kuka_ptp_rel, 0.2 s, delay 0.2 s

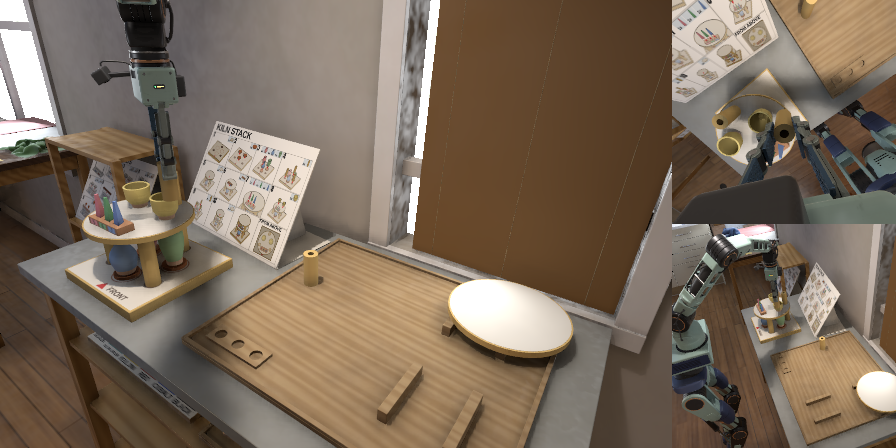R joints 21 42 61 97 -39 66 73, 495 181 278, -1 0 -100, -38 -93 1, 30. Torso joints 426. Base. Camera 52 -542 539, 73 52 -44, 59 -81 2

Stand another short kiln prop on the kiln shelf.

PTP_REL {A1 -5.92, A2 0.49, A3 -0.41, A4 -2.38, A5 0.23, A6 1.38, A7 4.15}
GRIP(20.2)
